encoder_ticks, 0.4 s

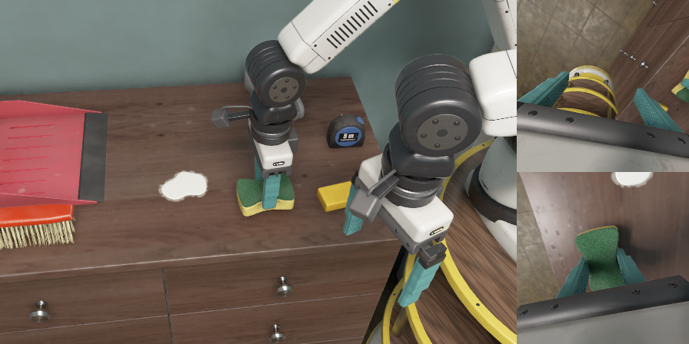R joints 22 20 2 111 -13 46 5, 512 -333 40, 0 0 -100, -26 -97 0, 45. L joints -32 18 -2 96 -8 71 33, 511 -50 201, 0 0 -100, 0 -100 0, 110. Camera 870 220 810, -35 -57 -74, -88 48 5
2295,2276,2076,3316,1896,2575,2099,45,1686,2258,2023,3137,1960,2851,2419,110

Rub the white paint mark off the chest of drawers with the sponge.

2330,2370,2073,3112,1914,2676,2031,44,1686,2258,2023,3137,1960,2851,2419,110
